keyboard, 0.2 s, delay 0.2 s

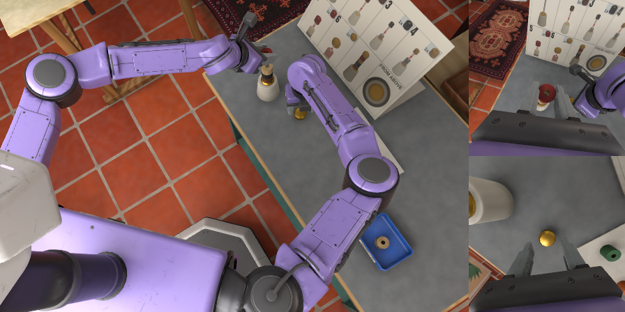R 91 1013 451, 0 100 1, 100 0 8, 54. L -6 847 540, 54 72 44, 63 0 -78, 31. Base. Camera 1070, -10 95 29, 99 11 0

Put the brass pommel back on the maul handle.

L> f5 x10
